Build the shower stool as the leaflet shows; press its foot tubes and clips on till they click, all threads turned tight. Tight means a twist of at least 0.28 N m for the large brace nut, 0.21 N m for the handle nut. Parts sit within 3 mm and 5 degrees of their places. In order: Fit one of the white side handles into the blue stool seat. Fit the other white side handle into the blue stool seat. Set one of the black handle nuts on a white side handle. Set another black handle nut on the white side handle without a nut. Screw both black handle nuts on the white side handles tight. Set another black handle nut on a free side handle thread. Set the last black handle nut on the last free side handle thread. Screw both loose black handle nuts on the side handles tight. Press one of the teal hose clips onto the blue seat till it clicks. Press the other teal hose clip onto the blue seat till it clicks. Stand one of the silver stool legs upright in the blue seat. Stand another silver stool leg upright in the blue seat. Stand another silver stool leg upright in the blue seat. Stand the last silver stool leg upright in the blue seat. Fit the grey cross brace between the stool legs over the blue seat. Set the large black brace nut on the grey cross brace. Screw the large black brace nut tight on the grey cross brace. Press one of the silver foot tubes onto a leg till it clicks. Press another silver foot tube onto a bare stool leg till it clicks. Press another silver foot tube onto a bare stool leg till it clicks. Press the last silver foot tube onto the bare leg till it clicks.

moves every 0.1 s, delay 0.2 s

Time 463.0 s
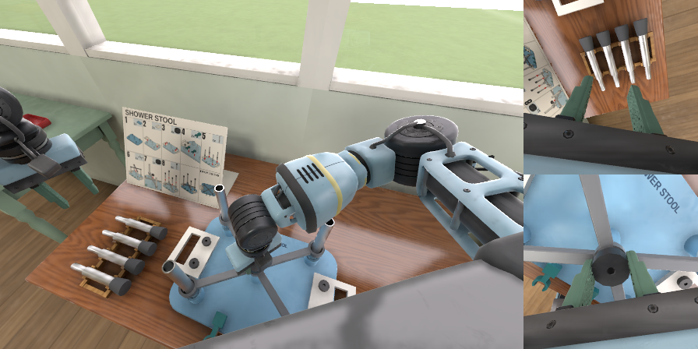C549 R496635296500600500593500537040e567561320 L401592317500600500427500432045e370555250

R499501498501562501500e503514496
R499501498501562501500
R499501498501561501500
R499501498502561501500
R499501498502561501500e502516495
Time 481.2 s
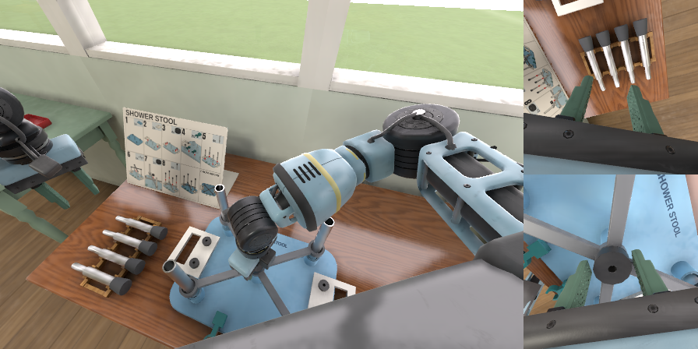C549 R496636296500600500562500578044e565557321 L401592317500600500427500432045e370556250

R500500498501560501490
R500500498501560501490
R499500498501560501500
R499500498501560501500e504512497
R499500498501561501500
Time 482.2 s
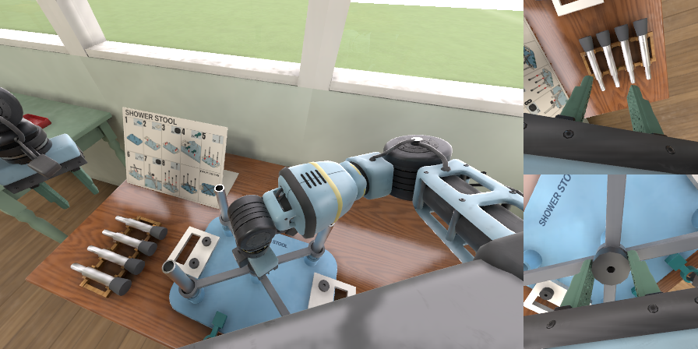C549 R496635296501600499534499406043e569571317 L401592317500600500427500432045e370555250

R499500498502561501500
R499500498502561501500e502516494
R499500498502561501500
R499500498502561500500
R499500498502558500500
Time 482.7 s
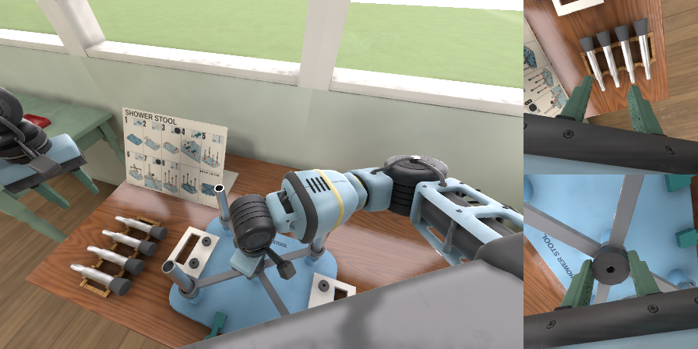C549 R496635296500600499433499426043e571579314 L401592317500600500427500432045e370555250

R500500500500493500500
R500500499499469500490
R500500500499479500490
R500500500500496500490
R500500500500500500490
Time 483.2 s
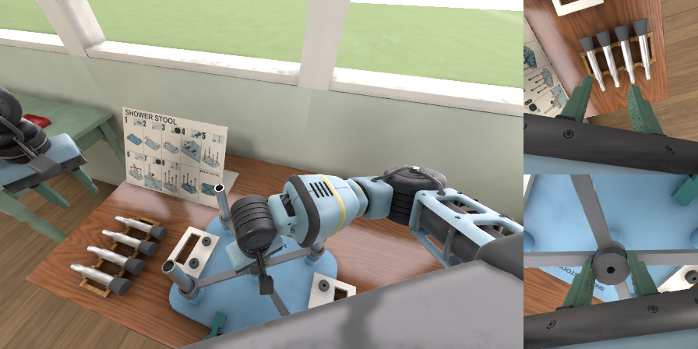C549 R496635296499600500416499446040e572582313 L401592317500600500427500432045e370555250

hold
R500500500500506500500
R500500500500512500500e499501500
R500500500500516500500
R500500500500516500500
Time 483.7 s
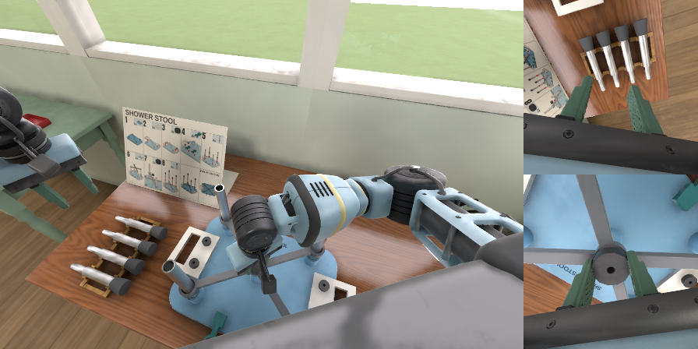C549 R496635296499600499412499452040e572582313 L401592317500600500427500432045e370555250

R500500500500511500500
hold
hold
R500500500500502500520 L497518503502495507500
R501497500 L493536505505489514500
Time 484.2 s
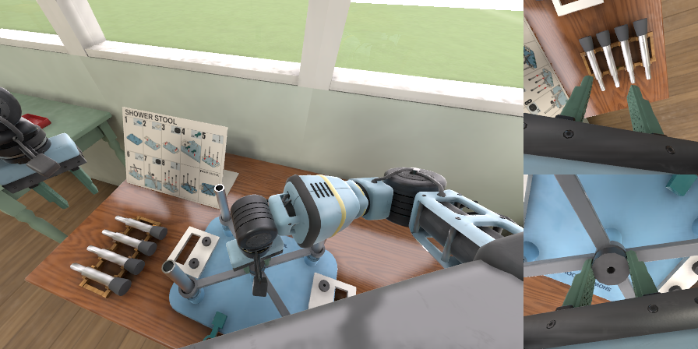C549 R496635296499600499406499465040e572583312 L401591317500600500427500432045e370555250

R502484502 L491551507508485519500
R506471507 L489557509511483521500
R517468520 L488560509513483522500
R530472534 L488560509515483522500
R537478542e540476500 L490559509516484521500
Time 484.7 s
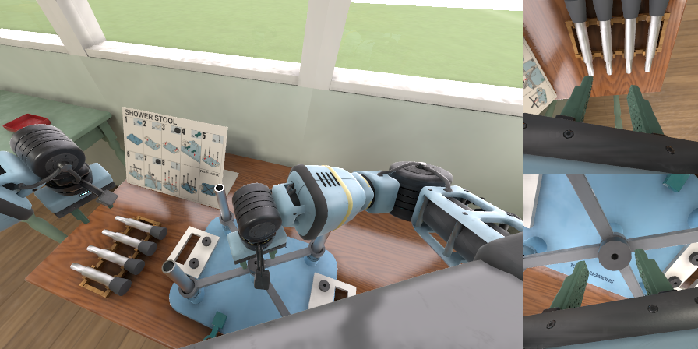C549 R499625300499600500406499466060e576578314 L396617321466594510449491414045e373565251

R539483543e539477497 L491558508516486519500
R539488544500500499500 L494550506511491513500
R540493544 L497539502506496507500
R540501544 L499521501
R539510543 L500508500
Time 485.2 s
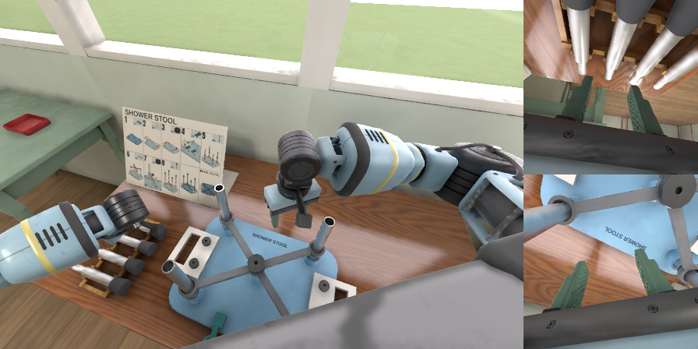C549 R520617323500600500406500466060e596567312 L392644324439577519469500405045e382580255

R537521541
R535529538
R533536535500500499500
R530538533
R525533527e501506497
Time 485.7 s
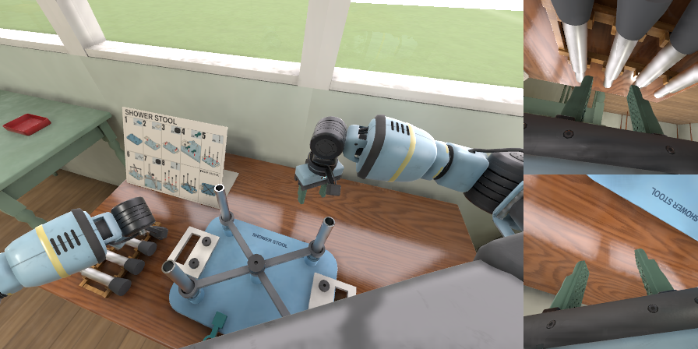C549 R539629344500600499406500466060e605569306 L392647325439577520469500405045e382581255

R519525520e499503499
R510514511
hold
hold
hold
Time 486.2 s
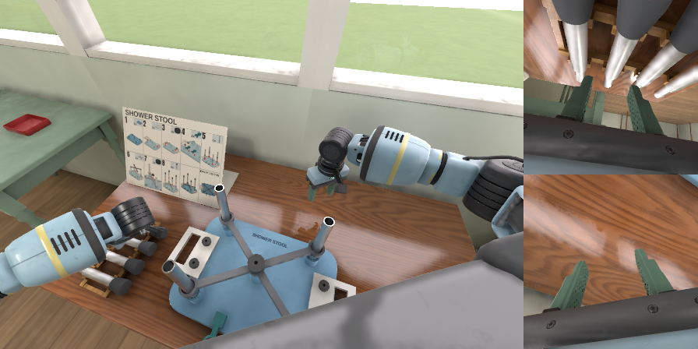C549 R547640354500600500406500466060e605571306 L392647325439577520469500405045e382581255

L499510498
L498520497
L498525497
L499523499
L500520500
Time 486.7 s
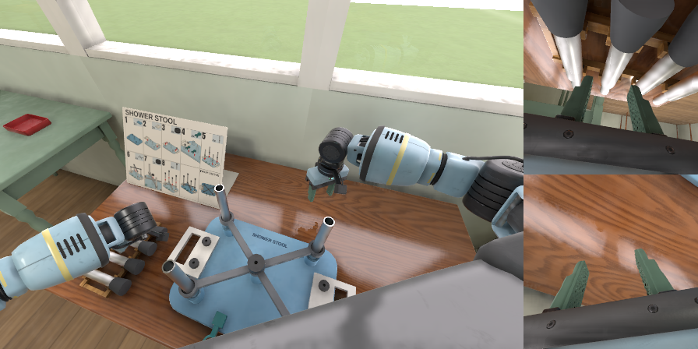C549 R547640353500600500406500466060e605571306 L392654324439577520469500405045e384584255

L500516500
L501510500
hold
hold
L499499499500500500460
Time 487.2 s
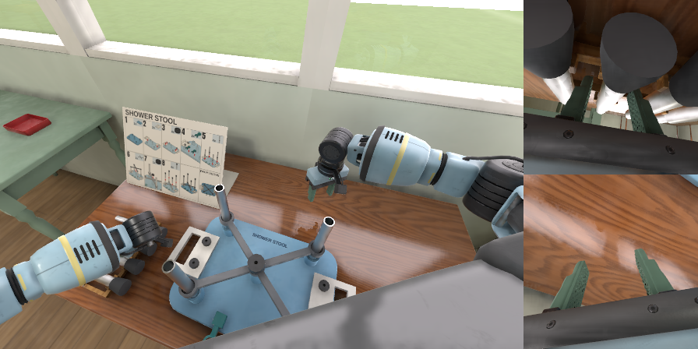C549 R547640353500600500406500466060e605571306 L392661324439577520469500405045e386587255

L499500500500500500460
L500500500500500500460
L501500500500500500469
hold
hold
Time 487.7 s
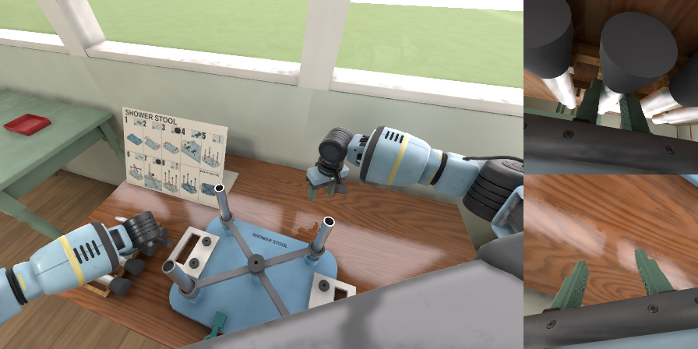C549 R547640353500600500406500466060e605571306 L392661324439577520469500405024e386587255

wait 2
L504482500499500499500
L512466499499500497500
L530460498497501491500
L549464496495501486500
L559466496494501484500
L561468495494502483500
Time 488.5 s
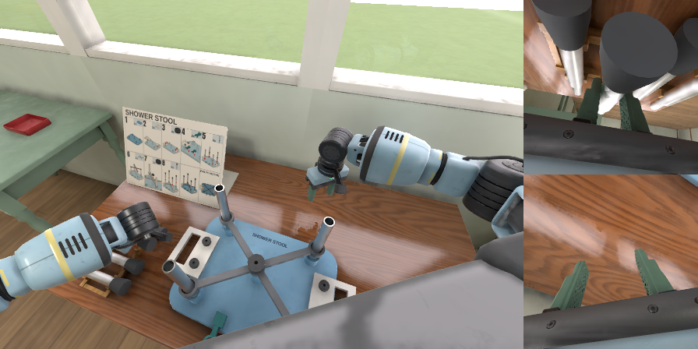C549 R547640354500600500406500466060e605571306 L401648323446582518468500405024e384581257

L562468495493502482500
L562468495493502482500
L563467495493501483500
L562467495493501483500e519490521
L562467495493502483500e518484522
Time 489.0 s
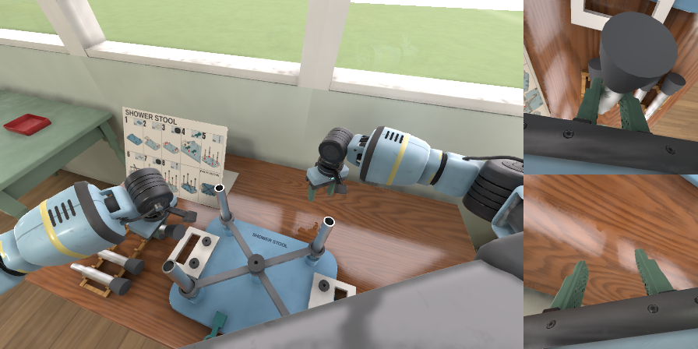C549 R547640353500600500406500466060e605571306 L433630320475596509465500406024e391579265

L561466495494502483500e518481522
L561467494493501482500e522488520
L561466494493501482500
L561466495493502483500
L561465495493502483500
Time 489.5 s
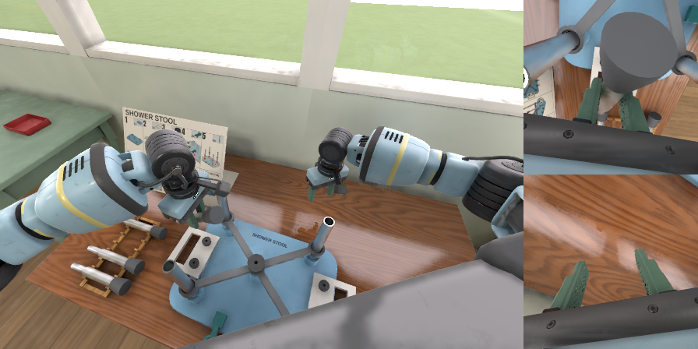C549 R547640354500600500406500466060e605571306 L466613318507600497463500407024e402573276

L562465494493502483500
L561466494493501483500
L561465494493501483500
L560464494492501483500
L560464494492502483500
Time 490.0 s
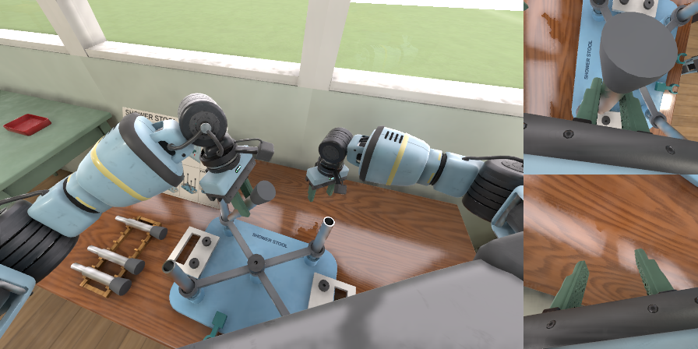C549 R547640354500600500406500466060e605571306 L499595315536592484460500408024e421571284

L560464495493502483500
L560464495493501483500
L557467494493501484500
L545482495494501487500
L531498497496500491500
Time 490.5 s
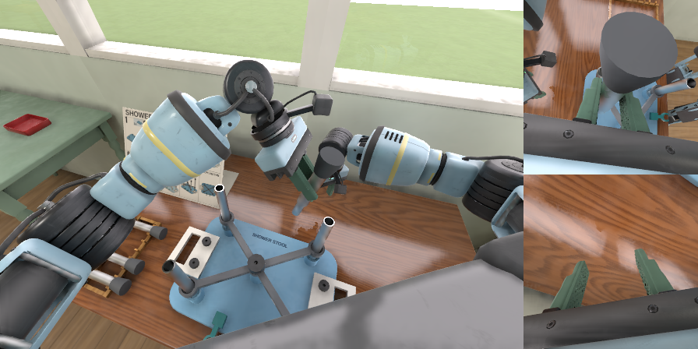C549 R547640354500600500406500466060e605571306 L531575312561573470457500410024e443568288

L515504499
hold
L499500500500500500500
hold
hold
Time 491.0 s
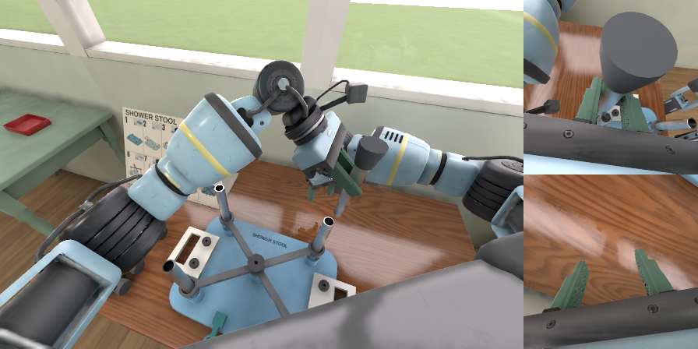C549 R547640354500600500406500466060e605571306 L542573311569565467456500410024e448570287

hold
L499501500
L497502499
L496502498
L495502497
L495503497
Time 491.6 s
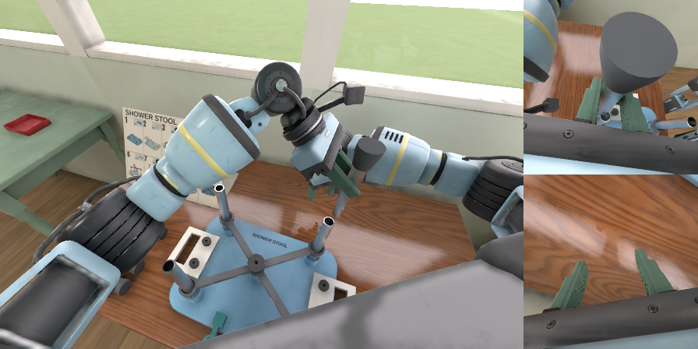C549 R547640354500600500406500466060e605571306 L541574310569564466456500410024e447570287

L495503498
L495503498
L495502498
L497503498
L499504499
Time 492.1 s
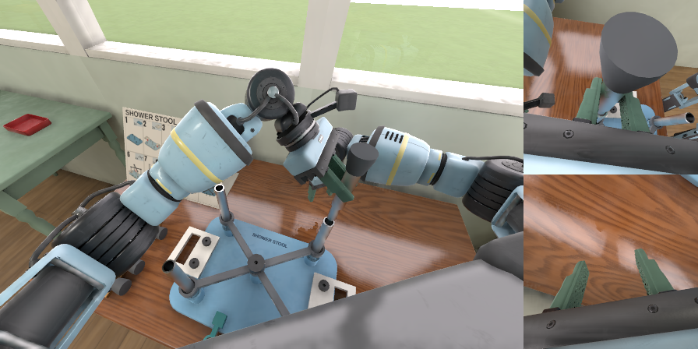C549 R547640354500600500406500466060e605571306 L538576309569565467456500410024e444572287

L500506500
L500506500
L500506500
L500505500
L500505500
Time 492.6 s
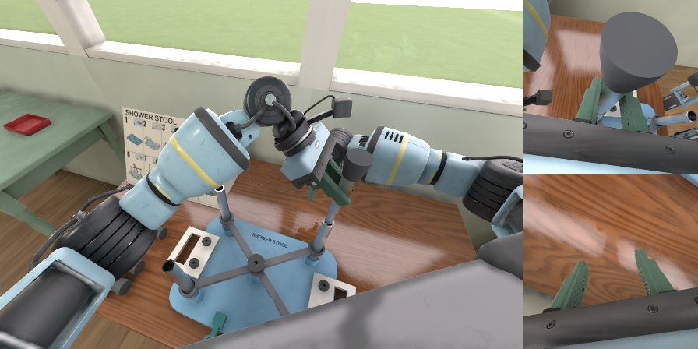C549 R547640354500600500406500466060e605571306 L538579309569565466456500410024e444574286

L500506500e502507498
L499506500
L500504500
R500499501
hold
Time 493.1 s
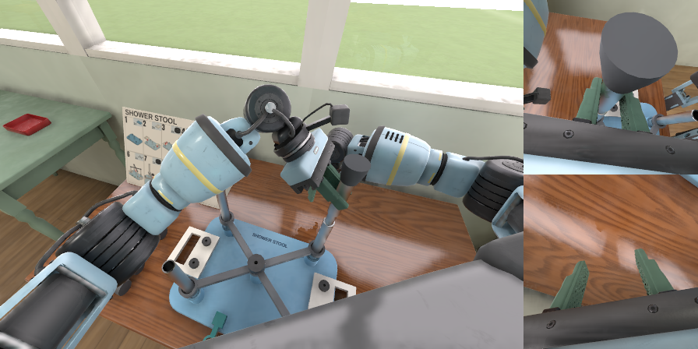C549 R547640353500600500406500466060e605571305 L538581309569564466456500410024e444576285

hold
L500508500
L500516500
L500520500
L500519500
L499516500
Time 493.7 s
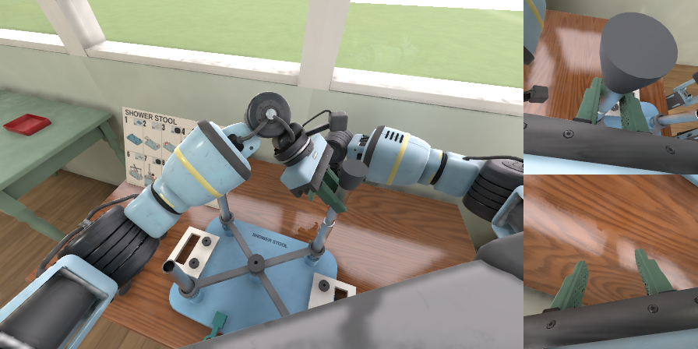C549 R547640354500600500406500466060e605571306 L538586309569564466456500410024e444579284

L499513500
L500512500500500500500
L500515501
L500516501
hold
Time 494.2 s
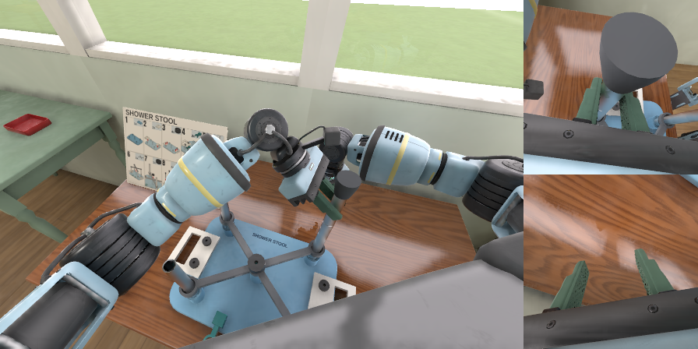C548 R547640354500600500406500466060e605571306 L538590309570564466456501410024e443582283

hold
hold
L500507500
L500500500
L500498500
hold
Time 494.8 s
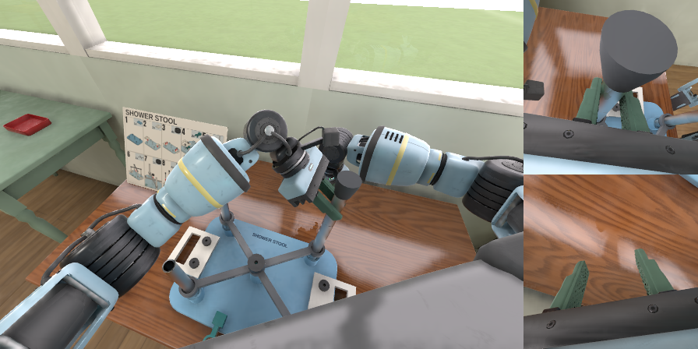C549 R547640353500600500406500466060e605571306 L538590308570563466456501410024e443582283

hold
hold
hold
L500500500500500500500
hold
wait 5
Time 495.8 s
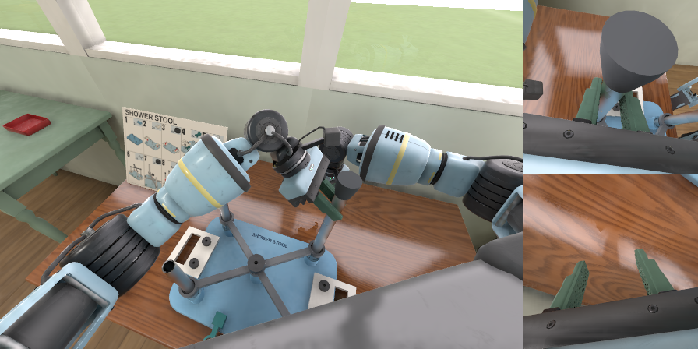C549 R547640354500600500406500466060e605571306 L538590308569564466456501410024e443582283

hold
L500500500500500500528
hold
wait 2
L498497501
L489484505500500501500
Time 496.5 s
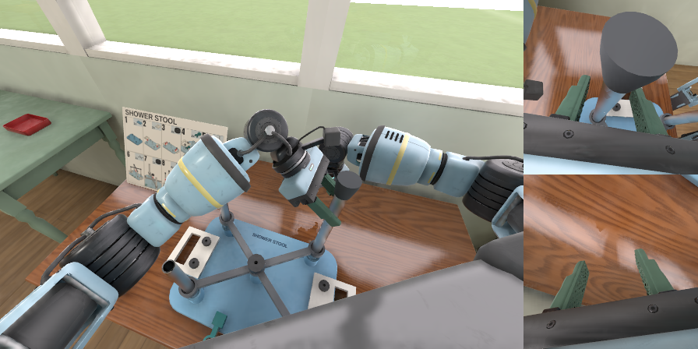C549 R547640354500600500406500466060e605571306 L538590308570563466456501410052e443582283

L478473510500500502500
L462477514503500506500
L448490516505499511500
L441508515507498515500
L439521513508498518500
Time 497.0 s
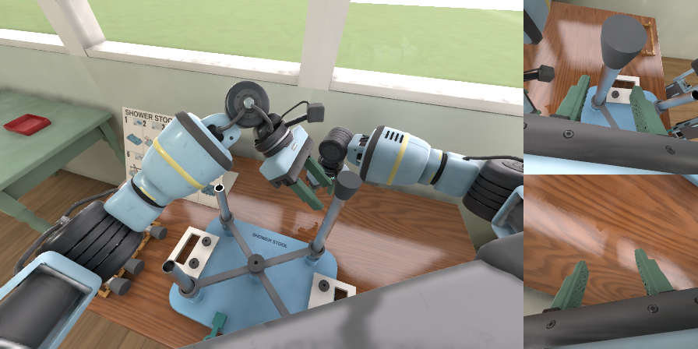C549 R547640354500600500406500466060e605571306 L523581314564571469457500410052e434574286

L438526512509499519500
L437524512509499520500
L436521512509498520500
L435516513509498520497
L434512513509498521500e465473492
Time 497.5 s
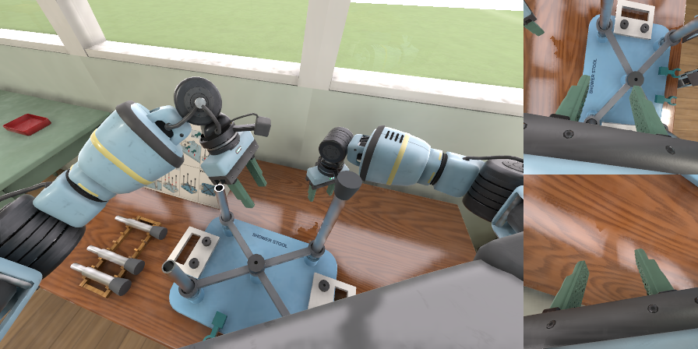C549 R547640354500600500406500466060e605571306 L489593320536592485460500408052e414569283

L433509513508498521497e467469492
L433507514508498521500e470471490
L434509513508498521500e473475489
L435513513508498521500e477483488
L437522511508498520500
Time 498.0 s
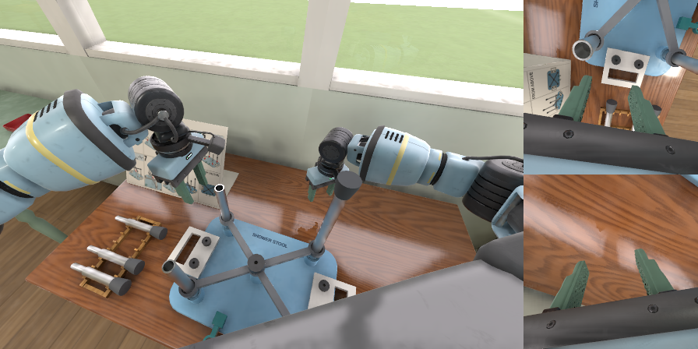C549 R547640354500600500406500466060e605571306 L454598327499600501463500407048e397555278

L442529511507499519500
L445535510506499518500
L448538510506498516500
L451541509506498515500
L453543508506499515500
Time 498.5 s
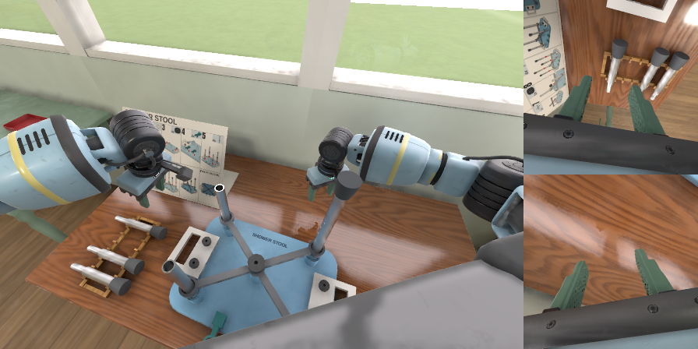C549 R547640354500600500406500466060e605571306 L423614333465593512467500406048e389557271

L455544508506499515500
L456545508505499515500
L461545507504499513500
L475541505503499508500
L489534502502500504500
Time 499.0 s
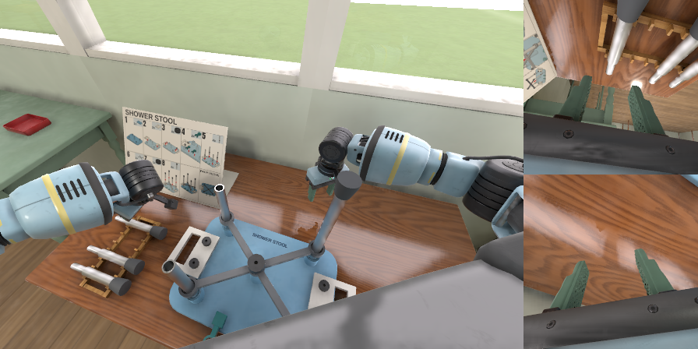C549 R547640354500600500406500466060e605571306 L398637337442579518469499405048e389567269

L498520501
hold
hold
hold
L502511499
L503521498
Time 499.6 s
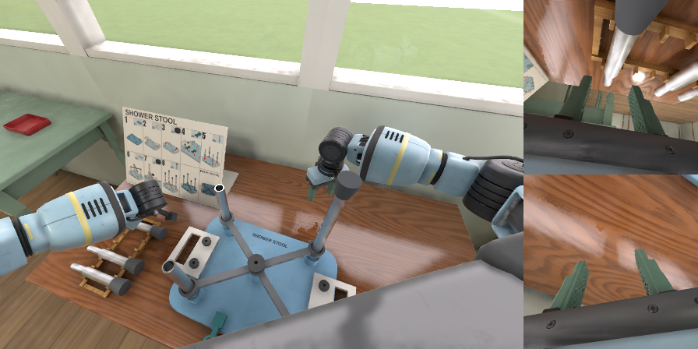C549 R547640354500600500406500466060e605571306 L395647338439577520469500405048e391571269

L503525498
L501521499
L501520499
L500516500
L500510500
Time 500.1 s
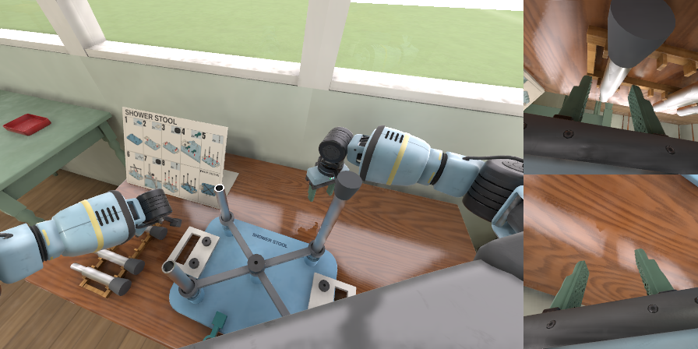C549 R547640354500600500406500466060e605571306 L397657337439577520469500405048e395577269

L501503500501500500500
hold
L500500500500500500460
L499500500500500500460
L500500500500500500460
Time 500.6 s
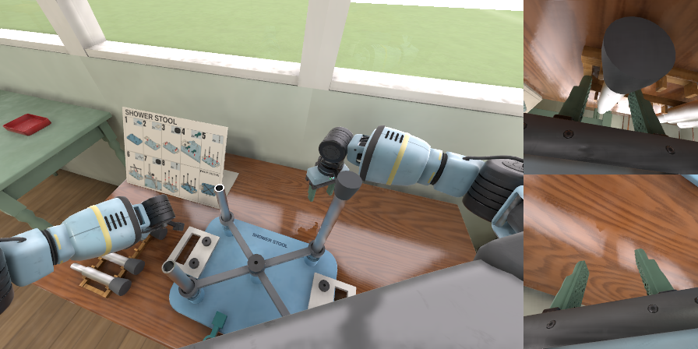C549 R547640354500600500406500466060e605571306 L397660337439576520469500405048e396579270

L500500500500500500472
hold
hold
L503482500501499498500
L509463500502499495500
L523452502504497486500
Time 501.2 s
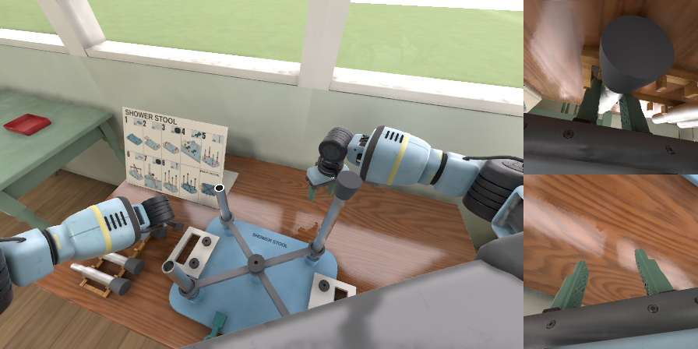C549 R547640354500600500406500466060e605571306 L397660337439577520469500405024e395578269

L538452501506496477500
L546450502508494473500
L549450501507493472500
L551450502505493470500
L550450501504493470500
